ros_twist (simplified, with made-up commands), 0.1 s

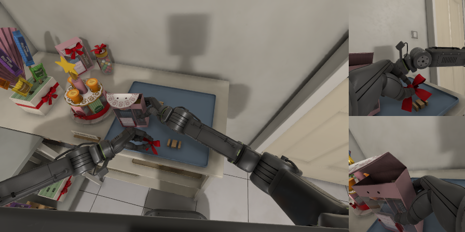R 502 161 96, -1 85 -53, 100 2 2, 46, tips 12 8 104, 18 67 105, 4 67 105, -10 66 102, -23 61 91. L 360 103 115, 10 -82 -57, -80 27 -53, 2, tips 13 -28 105, 13 -49 106, 6 -37 57, -8 -34 50, -18 -34 45. Base. Head 3 56. Camera 124 6 630, 56 3 -83, 6 -100 0

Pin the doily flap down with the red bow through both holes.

right_twist: {linear: {x: -0.003, y: 0.006, z: -0.006}, angular: {x: 0.00, y: 0.00, z: 0.00}}
right_gripper: {position: 0.048}
right_thumb: {thumb_x: 0.002, thumb_y: -0.013, thumb_z: 0.000}
right_index: {index_x: 0.001, index_y: 0.019, index_z: 0.000}
right_middle: {middle_x: 0.000, middle_y: 0.019, middle_z: 0.001}
right_ring: {ring_x: -0.001, ring_y: 0.023, ring_z: 0.002}
right_little: {little_x: 0.000, little_y: 0.000, little_z: 0.000}
left_twist: {linear: {x: 0.002, y: 0.060, z: 0.022}, angular: {x: -0.10, y: -0.56, z: 0.32}}
left_gripper: {position: 0.000}
left_thumb: {thumb_x: 0.000, thumb_y: 0.000, thumb_z: 0.000}
left_index: {index_x: 0.000, index_y: 0.000, index_z: 0.000}
left_middle: {middle_x: 0.000, middle_y: 0.000, middle_z: 0.000}
left_ring: {ring_x: 0.000, ring_y: 0.000, ring_z: 0.000}
left_little: {little_x: 0.000, little_y: 0.000, little_z: 0.000}
cmd_vel: {linear: {x: 0.000, y: 0.000}, angular: {z: 0.00}}
head: {pan: 0.00, tilt: 0.00}
